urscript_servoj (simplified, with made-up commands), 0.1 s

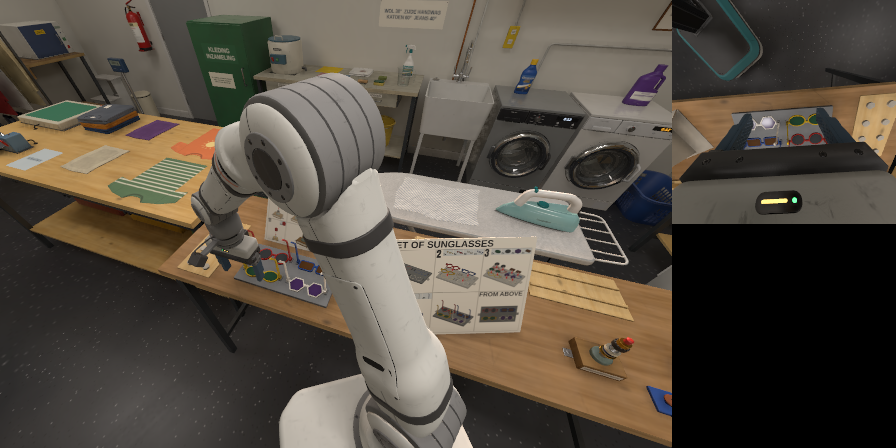R joints -35 21 112 0 47 67, 448 276 1082, -1 0 -100, 52 85 0, 90. Torso joints 601. Base. Head -13 44. Camera 4 132 1637, 70 -16 -69, -22 -97 0
servoj([-0.6173, 0.3725, 1.9489, 0.0033, 0.8247, 1.1672])
rq_move(46)
set_torso([0.601])
set_base([0.000, 0.000, 0.0000])
set_head([-0.2260, 0.7674])

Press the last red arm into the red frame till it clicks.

halt
